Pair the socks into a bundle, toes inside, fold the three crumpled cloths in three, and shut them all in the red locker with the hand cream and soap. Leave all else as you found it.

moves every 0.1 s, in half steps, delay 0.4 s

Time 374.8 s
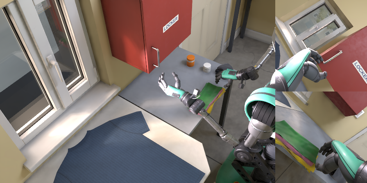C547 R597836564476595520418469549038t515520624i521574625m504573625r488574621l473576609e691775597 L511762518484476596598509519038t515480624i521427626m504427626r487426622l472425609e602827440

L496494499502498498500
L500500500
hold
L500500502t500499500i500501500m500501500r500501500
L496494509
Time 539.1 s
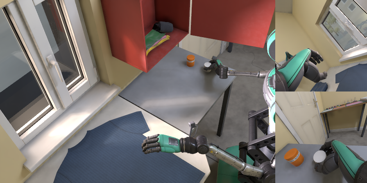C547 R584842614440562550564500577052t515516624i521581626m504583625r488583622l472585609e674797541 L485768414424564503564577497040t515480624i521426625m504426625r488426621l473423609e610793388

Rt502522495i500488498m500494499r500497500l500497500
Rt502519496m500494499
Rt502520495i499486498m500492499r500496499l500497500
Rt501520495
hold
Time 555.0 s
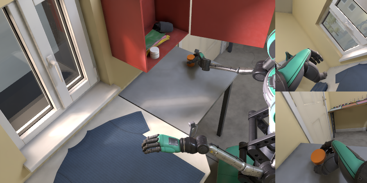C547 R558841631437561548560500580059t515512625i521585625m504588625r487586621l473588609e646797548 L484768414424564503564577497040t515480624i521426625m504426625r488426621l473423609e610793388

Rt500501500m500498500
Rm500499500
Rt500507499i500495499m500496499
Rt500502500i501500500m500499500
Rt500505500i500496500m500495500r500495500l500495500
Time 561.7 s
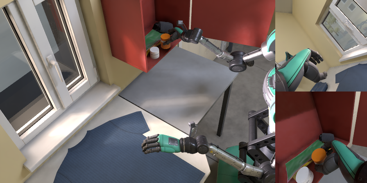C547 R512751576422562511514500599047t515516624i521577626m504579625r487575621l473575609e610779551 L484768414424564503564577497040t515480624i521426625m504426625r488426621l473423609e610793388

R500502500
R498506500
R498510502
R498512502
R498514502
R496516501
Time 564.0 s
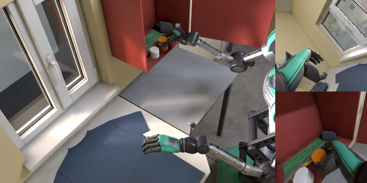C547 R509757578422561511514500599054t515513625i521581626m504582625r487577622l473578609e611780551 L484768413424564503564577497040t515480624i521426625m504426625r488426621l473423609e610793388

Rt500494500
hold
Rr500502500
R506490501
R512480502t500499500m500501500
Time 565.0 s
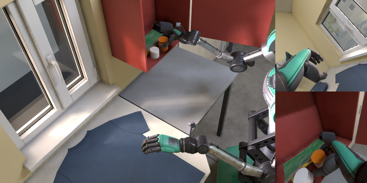C547 R510755578422561511514500599079t515500625i521594626m504594625r487594622l473595607e611780552 L484768414424564503564577497040t515480624i521426625m504426625r488426621l473423609e610793388

R540498473t500501500i500499500r500499500l499500500e516514503
R548506463500502500500t500503500e522520494
R553508458500504500500t500509501i500497501m500497500r500498500l500499500e522522490
R551508459500504500500t500500499i500498500m500499500
R544512464500504498500t500503500m500498500r500496500l500498501
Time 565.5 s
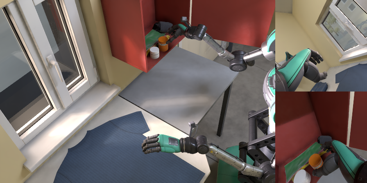C547 R518747577422561511514500599081t515499625i521595626m504594625r488595622l473595607e612780553 L484768414424564503564577497040t515480624i521426625m504426625r488426621l473423609e610793388

R532522472498506498500t500495499i500503499m500498500r500498500
R523536478498506500500t500503500i500498500m500495500r500495500l499498500
R518552481500506500500i500497500m500495500r500495500
R518568483500506500500t500503500i500494500m500495500l500496500e546526493
R516582483500508500500t500503500i500492500m500495500r500495500l500497500e553528492
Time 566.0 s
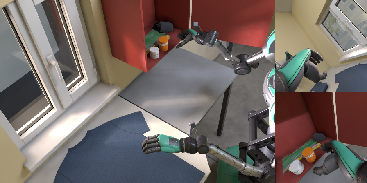C547 R531749566422561514517499599073t515504625i521591626m504592625r488592622l473590609e617785551 L485768413424564503564577497040t515480624i521426625m504426625r488426621l473423609e610793388

R516590483500510500500t500505500i500495500m500495500r500495500l500494500e555526491
R513594484500510500500t500508500i500497500m500495500r500495500
R511592486500508498500t500505500i500496500m500495500r500495500l500494500
R509588487500506498500m500495500r500495500l500496500
R506578491500506500500t500505500i500494500m500495500r500495500l500494500
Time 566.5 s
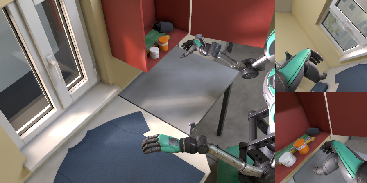C547 R536765561423561518523500597065t515507625i521587626m504585625r488586622l472586609e628792548 L484768414424564503564577497040t515480624i521426625m504426625r488426621l473423609e610793388

R506564493500506500500t500504500i500495500m500495500r500495500e524508495
R503548495500504500500i500494500m500495500r500495500e515504499
R502526498500502500500t500504500i500494500
Rt500501500i500498500m500499500
Rt500508499i500496499m500498499
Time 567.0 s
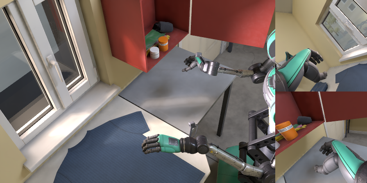C547 R539789558425561524530500595050t515514625i521580626m504577626r488578622l472578609e640798544 L484768413424564503564577497040t515480624i521426625m504426625r488426621l473423609e610793388

Rt500503500i500499500m500499500
R498502500t500505499i500496499m500498499r500499500l500498500
R495516497496494497500t500501500i500499500m500499500
R489530494491488494500t500506499i500497500m500499500r500497500l500497500
R487538493489484492500t500501500i500499500r500498500
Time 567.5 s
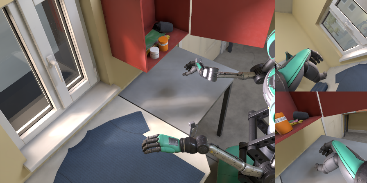C547 R540796557425561526532500595039t515519625i521573626m504573625r488573622l472575609e643798543 L484768414424564503564577497040t515480624i521426625m504426625r488426621l473423609e610793388

R486540491487484491500t500504500i500498500r500497500l500498500
R486540489487484493500t501510498i500494499m500497499
R486540487487484495500t500501500i500498500m500496500r500498500l500498500e509498508
R488540489485484495500t500503500i500498500m500498500
R490538488485484495500t499496502r500498500l500498500
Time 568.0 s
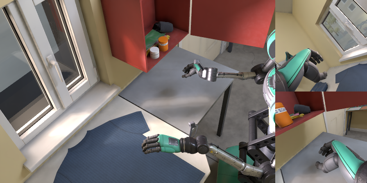C547 R537801556426565517525503597030t515526624i521570625m504571625r488571622l472572609e644798543 L484768413424564503564577497040t515480624i521426625m504426625r488426621l473423609e610793388

R490536488484484497500t499500500l500498500
R490534488484484501500t500507498i500496499m500497499r500497500l500497500
R488528487483484503500t500501500i500498500m500496500
R488526489483486503500t500505499m500499500r500497500l500497500
R489522492483488505500t500497501i500501501m500500501
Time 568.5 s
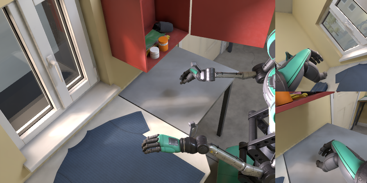C547 R534812552428570497511515598023t516529624i521566625m504568625r488568622l472570609e646798544 L484768414424564503564577497040t515480624i521426625m504426625r488426621l473423609e610793388

R489518492482488509500r500498500l500497500
R489510494483490511500t500504499i500497499m500498500
R486506499485492511500t500500501i500498500m500498500r500498500
R485500501487492514500t500499500i500499500m500499500l500499500e509498514
R487494505486494518500t500504499i500497499m500499499r500497500l500498500e511496515
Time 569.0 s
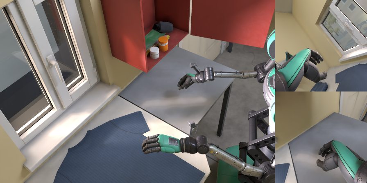C547 R530820548428566477497531595017t515533623i521564625m504566625r488564622l472566609e649798545 L484768414424564503564577497040t515480624i521426625m504426625r488426621l473423609e610793388

R486490509488496520500t500501500i500499500m500498500e512498511
R485484511490496520500t500503500i500496500m500496500r500497500l500497500
R487480516492496521500t500501501i500498501
R488474518495498524500t500502500i500496500m500496500r500498500l500497500
R488470520497498526500t499500500i500499500m500499500
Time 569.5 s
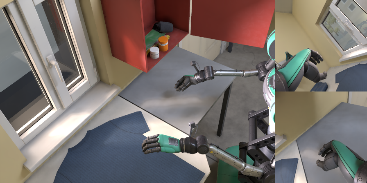C547 R526821547423552463485542589016t515532624i521562625m504564625r488562622l472564609e651798548 L484768413424564503564577497040t515480624i521426625m504426625r488426621l473423609e610793388

R489466522499498526500t500506498i500496499m500498499r500498500l501498500
R491464523503498527500t500502500i500498500m500496500
R495462525505498527500t501503499i500498499m500499500r500496500l500497500
R497462526509496526500t500497502i500500501m500500501r500498500l500498500
R499462526511496527500t500501501i500497500m500496500r500495500l500496500
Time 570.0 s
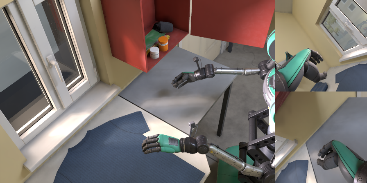C547 R522814551415533458474543586008t515536624i521558625m504559625r488558622l472560609e654797550 L484768414424564503564577497040t515480624i521426625m504426625r488426621l473423609e610793388

R501462525515496527500i500497501l500496500
R505464524517496526500t500505500i500495500m500495500
R508466522520496522500i500498500m500499500
R511470518524496521500t501510497i499495498m500498499
R513474517526496522500t502518493i499490496m500495498
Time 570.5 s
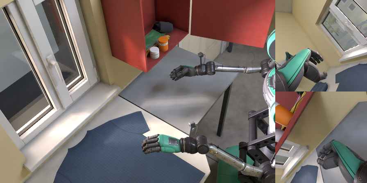C547 R521803558411514456462530588004t515537624i521556625m504557625r488554622l472556609e657797552 L484768414424564503564577497040t515480624i521426625m504426625r488426621l473423609e610793388

R515478515529494520500t503523490i499487495m500493497
R517482516531494519500t502513495i499491497m500496499
R518488514534496515500t501502499i500496499m501500500
R520492512534496513500t501500500i500497499
R522496511534496513500t500500499i500497499
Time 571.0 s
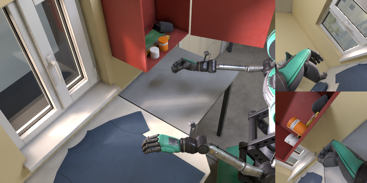C547 R523794563411504454454502589000t515544624i521552625m504552624r488551622l472553609e660796552 L484768414424564503564577497040t515480624i521426625m504426625r488426621l473423609e610793388

R522502511536496513500t500502499
R523506509536498511500m499500500
R524508511537498510500e510502490
R525510509535498507500
R527510509535498507500
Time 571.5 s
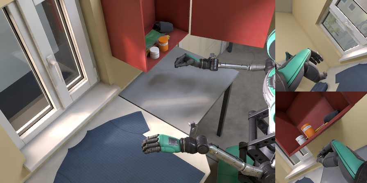C547 R529792567412508452452468582000t515543624i522552626m505551625r488551622l472553609e664796553 L484768414424564503564577497040t515480624i521426625m504426625r488426621l473423609e610793388

R526512511533498509500
R526514511531500508500
R527512509531500508500
R529512510531500508500
R528512512529500508500
